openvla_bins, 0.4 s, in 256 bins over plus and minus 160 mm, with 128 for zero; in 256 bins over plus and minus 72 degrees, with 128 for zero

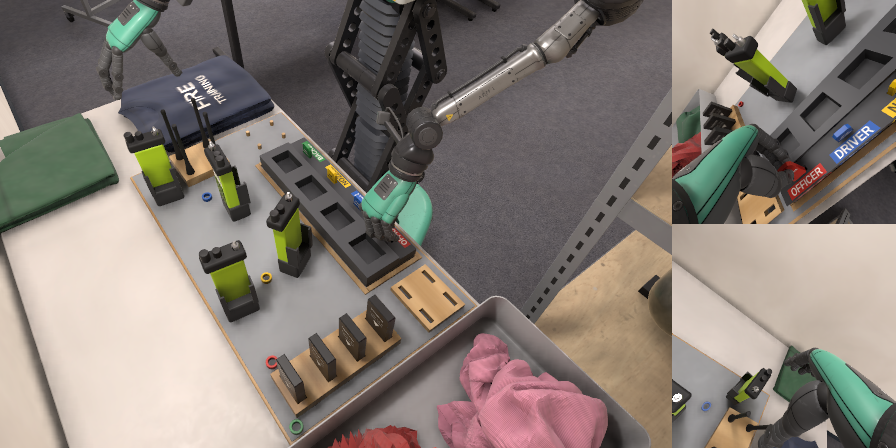R -353 -266 847, 0 62 79, -82 45 -35, 96, tips 15 -12 123, 21 106 124, 4 106 125, -13 107 122, -28 104 102. L 99 4 890, 25 59 77, 83 -54 13, 2, tips 15 -39 124, 20 -56 126, 3 -56 125, -13 -50 121, -27 -52 110. Base. Camera 786, 0 -62 -79

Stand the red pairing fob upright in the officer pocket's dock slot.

128 128 128 128 128 128 255 128 128 128 128 128 128 128 128 128 128 128 128 128 128 128 126 132 131 125 125 130 0 128 128 128 128 128 128 128 128 128 128 128 128 128 128 128 128 128 128
